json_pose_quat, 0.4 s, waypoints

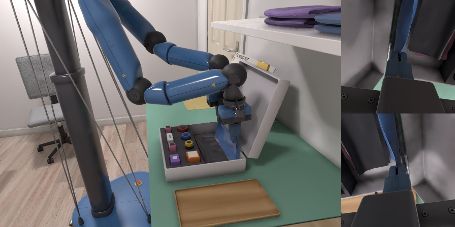R 499 -378 102, 7 0 -100, 100 -1 7, 2. L 499 -234 103, 7 0 -100, -100 0 -7, 2. Base. Camera 226 -1000 517, 8 90 -43, 99 -12 -6
{"right": {"position": [0.499, -0.378, 0.102], "rotation": [0.026, 0.709, 0.704, 0.024], "gripper": 0.002}, "left": {"position": [0.499, -0.234, 0.103], "rotation": [0.027, -0.705, 0.708, -0.024], "gripper": 0.002}, "base": [0.000, 0.000, 0.000]}

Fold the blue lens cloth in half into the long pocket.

{"right": {"position": [0.490, -0.377, 0.109], "rotation": [0.022, 0.706, 0.708, 0.022], "gripper": 0.000}, "left": {"position": [0.489, -0.233, 0.109], "gripper": 0.000}}
